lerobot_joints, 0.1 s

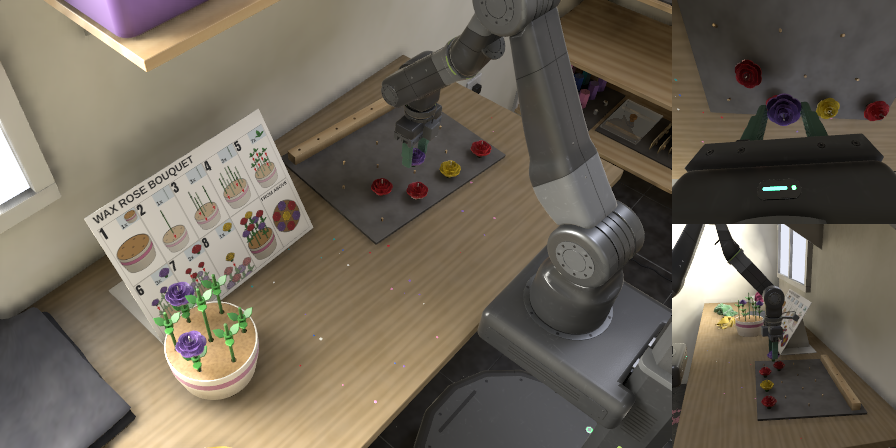R joints 5 42 94 -1 43 -7, 521 -105 938, 0 -1 -100, 4 -100 1, 48. Torso joints 525. Base. Camera -121 824 1988, 45 -47 -76, -72 -69 0
{"j1.pos": 4.6, "j2.pos": 42.5, "j3.pos": 93.9, "j4.pos": -0.7, "j5.pos": 43.5, "j6.pos": -6.6, "grip.pos": 43, "t1.pos": 525.3, "forward.pos": 0.0, "left.pos": 0.0, "turn_left.pos": 0.0}

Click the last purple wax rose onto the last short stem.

{"j1.pos": -1.7, "j2.pos": 40.3, "j3.pos": 95.8, "j4.pos": -0.1, "j5.pos": 43.8, "j6.pos": -1.4, "grip.pos": 38, "t1.pos": 525.3, "forward.pos": 0.1, "left.pos": 0.0, "turn_left.pos": 0.0}
